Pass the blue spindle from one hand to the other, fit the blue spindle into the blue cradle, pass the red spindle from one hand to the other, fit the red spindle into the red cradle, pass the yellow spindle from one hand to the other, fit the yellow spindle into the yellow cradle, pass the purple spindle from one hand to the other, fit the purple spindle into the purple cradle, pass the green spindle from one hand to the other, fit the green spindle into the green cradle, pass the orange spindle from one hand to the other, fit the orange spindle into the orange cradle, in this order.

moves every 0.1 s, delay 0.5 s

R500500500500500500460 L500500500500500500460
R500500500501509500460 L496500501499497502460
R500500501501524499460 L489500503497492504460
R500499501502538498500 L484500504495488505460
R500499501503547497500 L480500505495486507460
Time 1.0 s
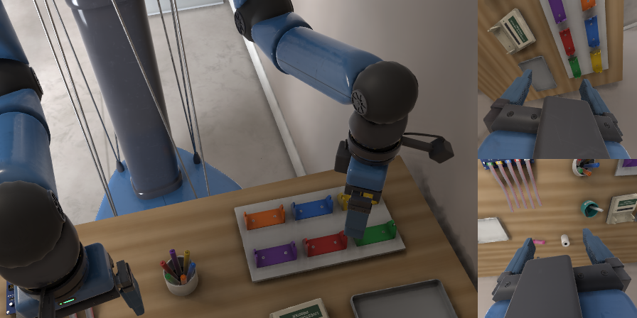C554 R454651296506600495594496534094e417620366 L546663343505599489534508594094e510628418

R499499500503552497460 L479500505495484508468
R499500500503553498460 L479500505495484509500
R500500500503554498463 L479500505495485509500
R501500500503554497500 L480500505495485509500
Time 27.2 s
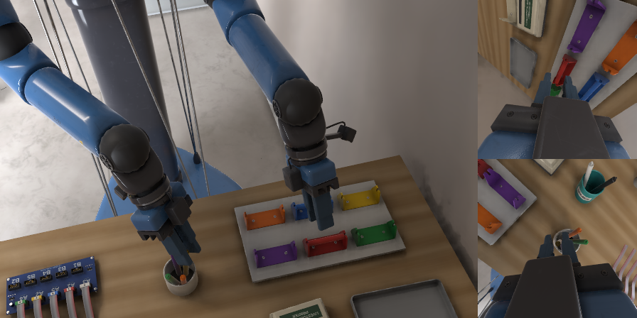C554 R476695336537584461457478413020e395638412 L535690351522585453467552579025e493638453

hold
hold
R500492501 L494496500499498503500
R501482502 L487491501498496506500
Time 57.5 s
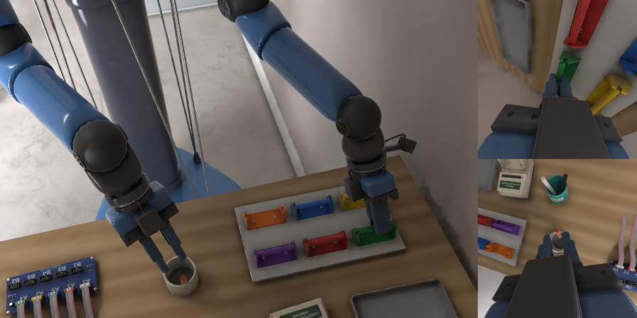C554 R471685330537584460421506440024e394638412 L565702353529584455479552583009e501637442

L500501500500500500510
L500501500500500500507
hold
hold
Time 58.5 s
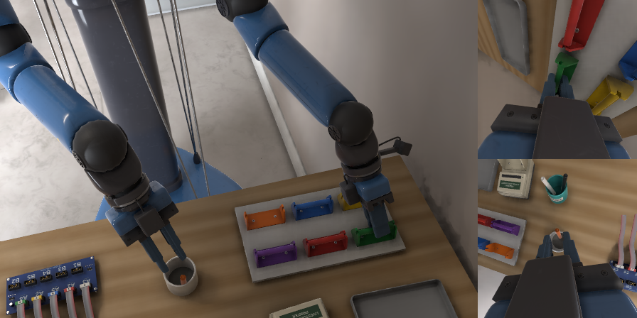C554 R471685330537584460421506440024e394638412 L565704353533583456482552584018e501637442

R508518491 L490475505499498506500
R507516492 L486475504498497509500
R505512494 L485481503498497509500
R504507496 L486487501499497508500
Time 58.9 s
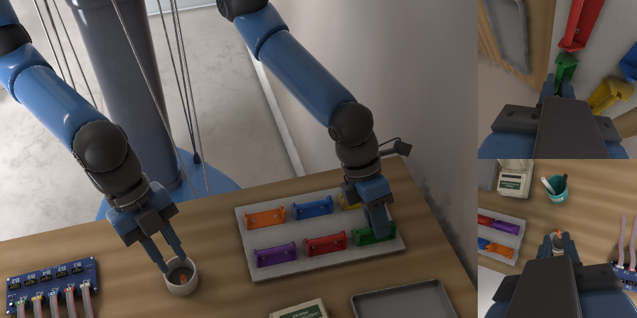C554 R471685329537584460421506440024e394638412 L565703353533583456482552584016e501637442

R502504499 L491494500
hold
hold
R500499500500500500476
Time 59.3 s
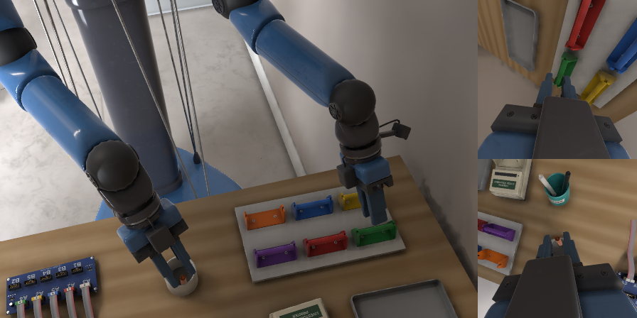C554 R474693326538583459421506439024e398637408 L560693355526585455474551582026e498637446

hold
hold
hold
hold
hold
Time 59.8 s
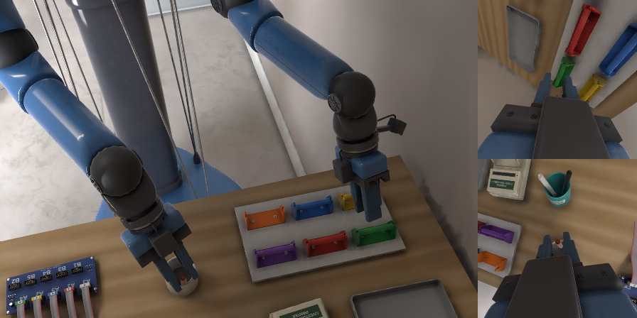C554 R475694325538583459421506439024e399637407 L557691355523586455470550581026e498637446

hold
hold
R500492499 L489496499499499504500
R500485499501500499500 L478492498498497507500
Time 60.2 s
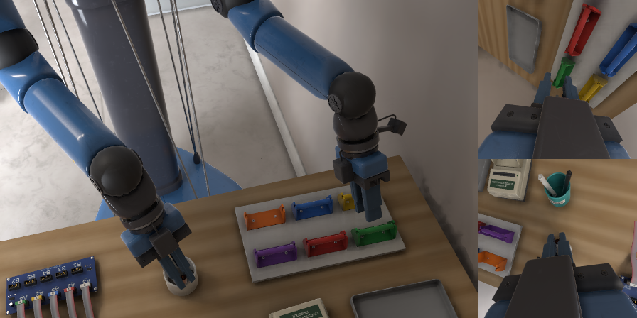C554 R475694325538583459421506439009e399637407 L557691355523586455470550581026e498637446

R501481499504502496500 L469488497498496510500
R501480500507505492500 L462486496499496513500
R501477502509507490500 L456484496499495515500
R501476506511507489500 L453483496499494516500
R502476510511507488500 L452482495499494517500
R502478513511507488500 L451482495499494517500
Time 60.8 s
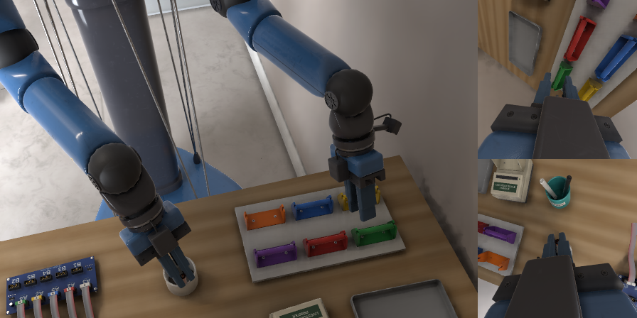C554 R475691325538583460421507439008e399637407 L553689354519587454466549580026e497637448

R502479516512507489500 L451482495500495517500
R502481518512506489500 L451482495500495518500
R502484516511505490500 L451482495501494518500
R501488512509504492500 L451482495501494517500
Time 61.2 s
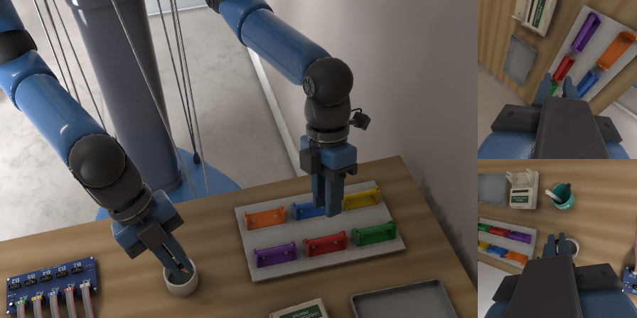C554 R476681326546582467418525449008e398637407 L534682353504589454450542576026e494638450

R500493507505502496500 L452483494501495517500
L454486494502495516500
L459492492502496514500
R501500500 L466499490501497512500
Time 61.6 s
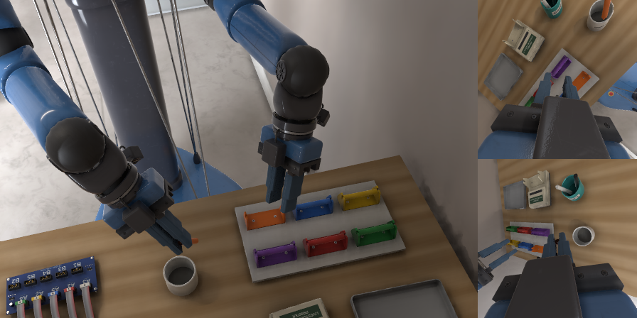C554 R477672333557578475420547463009e395638410 L513674351486587453434527570026e493638452

L478506491501498509500
L488509493501499506500
L495506496
hold
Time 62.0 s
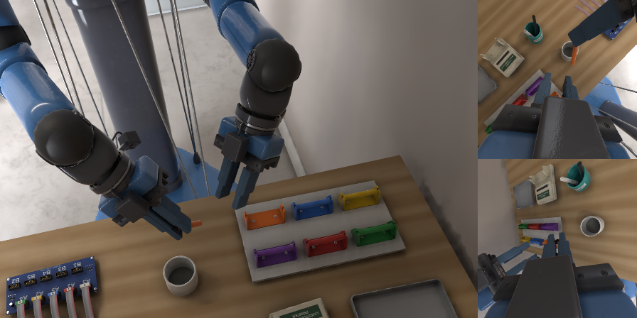C554 R477669336562576479422556471009e394638412 L492667349470583453424508564026e493638452

hold
hold
L500500500
L499503498
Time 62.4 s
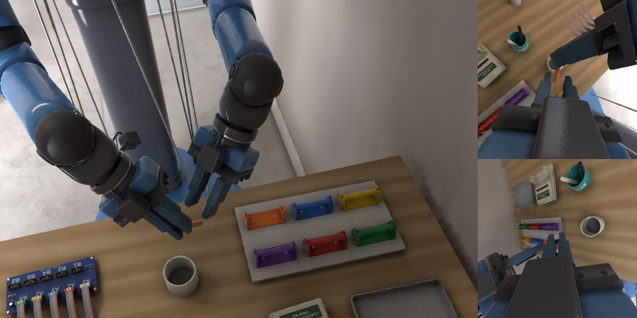C554 R477669336562576479422556471009e394638412 L482669345460579454421496562026e493638450

L496508495500499500500
L495511493
L495510493500499501500
L496508494
L497506496
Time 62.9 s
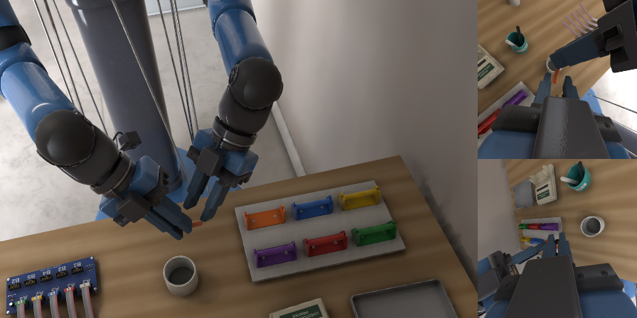C554 R477669336562576479422556471009e394638412 L481670345460579454422496562026e493638450

L498504498
hold
hold
L500500500500500500474
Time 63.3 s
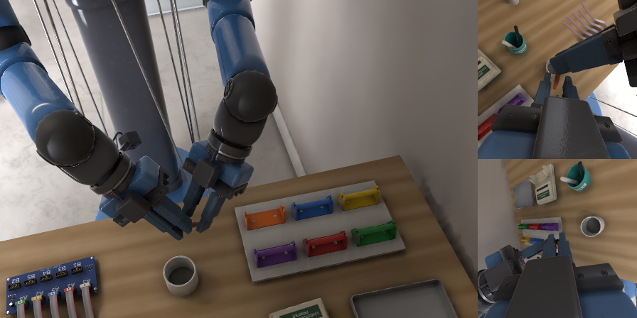C554 R477669336562576479422556471009e394638412 L479674342459579453421495561026e493638448

hold
hold
hold
hold
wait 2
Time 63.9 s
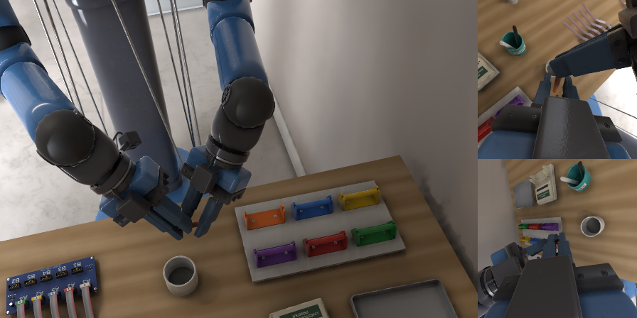C554 R477669336562576479422556471009e394638412 L479676341459579453421495561026e493638447

hold
R500500500500500500515
hold
hold
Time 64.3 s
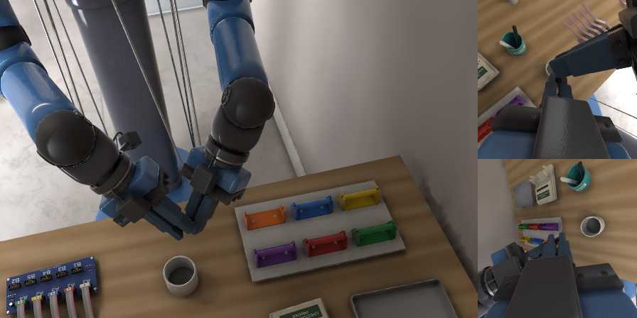C554 R477669336562576479422556471009e394638412 L479676341459579453421495561009e493638447

hold
hold
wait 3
R493492502 L507502505500501497500
R485483504 L514505509499502494500
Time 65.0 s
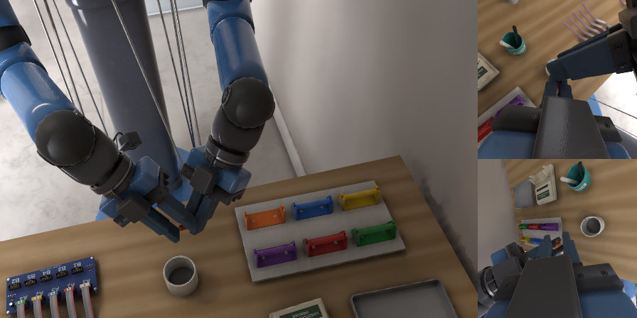C554 R477669336562576479422556471024e394638412 L479676341459579453421495561009e493638447

R476480504 L518507512498504489500
R470481500 L520507514498506484500
R468488495 L521508515499507482500
R470496490 L522508514499507482500
R476501490 L522509514499507482500
R483502492 L523509514500507482500
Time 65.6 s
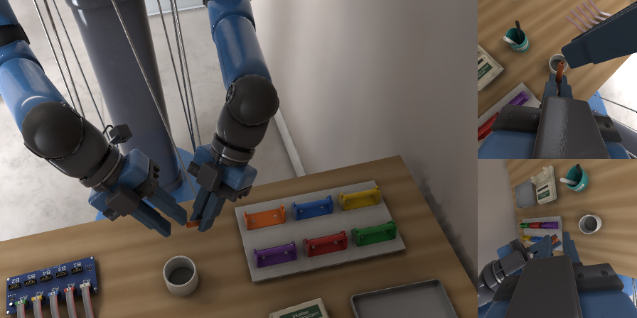C554 R473664337562575479422556471024e393638413 L483678343463581453422501563009e493638449

R491501496 L523508514500507483500
L522509514501507483500
L521510514501507482500
L521511514501508482500
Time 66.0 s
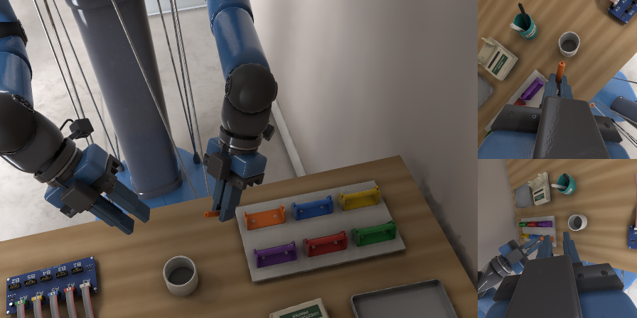C554 R459660335562575479423556471024e391638416 L492681350481587454432522570009e492638454

L520514512502508482500
L517517511503507483500
L512519508503506484500
L508519505503505486500
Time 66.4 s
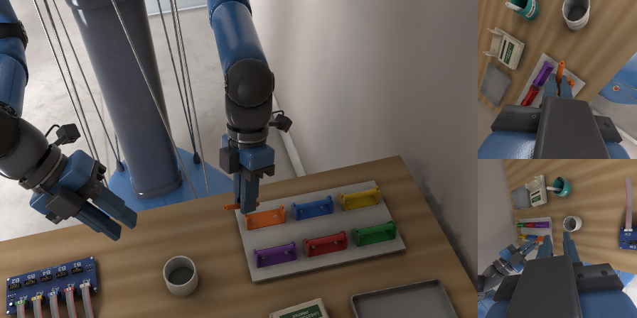C554 R456660333562575479422556471024e391638417 L502685356499590456448537577009e492638460

L504516503502504491500
L501511501
L500506501
hold
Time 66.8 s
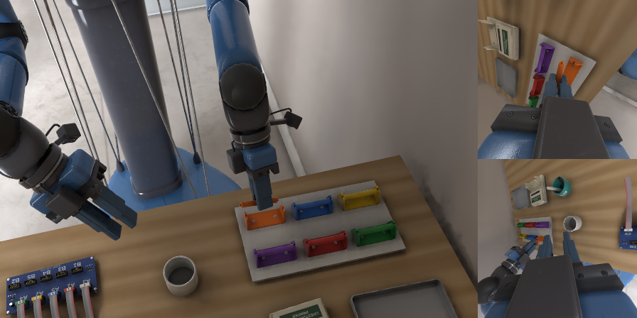C554 R456660333562576479422556471024e391638417 L510692361518589458469546583009e491637465

L500500500
hold
L500500500
L501502500500500499500
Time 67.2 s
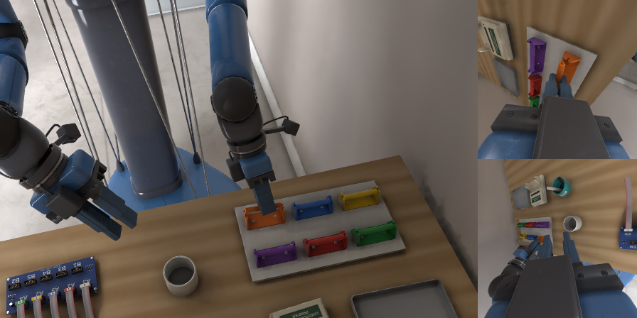C554 R456660333562576479422556471024e391638417 L512698362526587459478547586009e492637465

L502504500
L502505501
L502505501
L501504500
L501504500
L501505500500500498500
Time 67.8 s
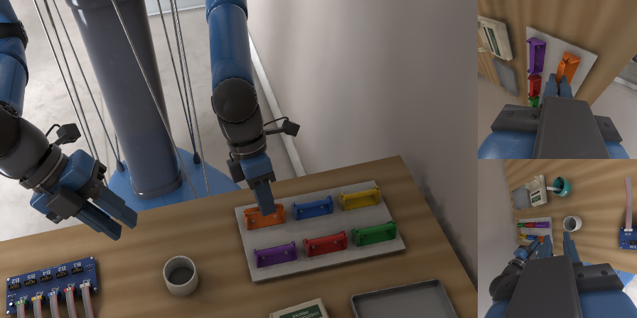C554 R456660333562576479422556471024e391638417 L512699362526587459478547585009e492637465

L500505500501500496500
L500505500501500495500
L500505500501500496500
hold
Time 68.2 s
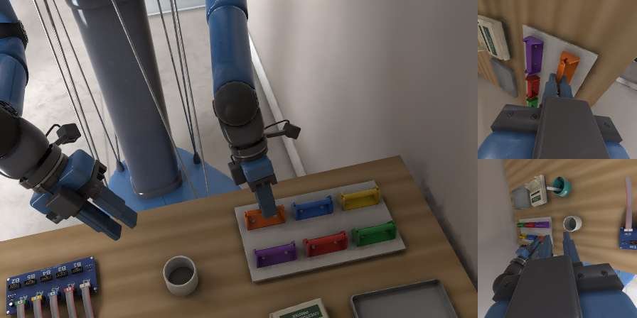C554 R456660333562576479422556471024e391638417 L513701362526587459478547585009e492637465

hold
L500502500500500500510
L500501500500500500507
hold
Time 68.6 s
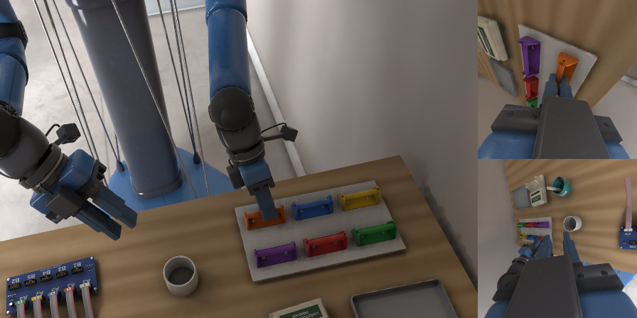C554 R456660333562576479422556471024e391638417 L513703362531586459481547586009e492637464

hold
L500498500
L498489503
L496478506
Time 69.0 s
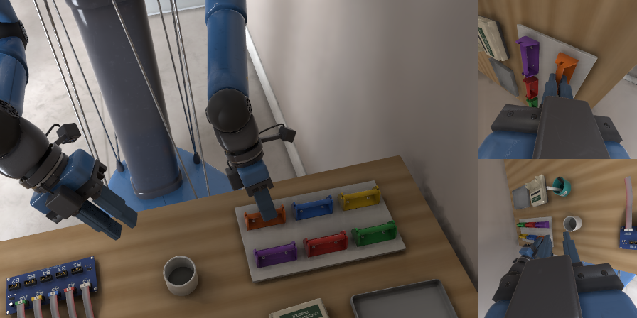C554 R456660333562576479422556471024e391638417 L513703362532586459481548586009e492637464

L492469510
L489464513
L489464514
L490468513
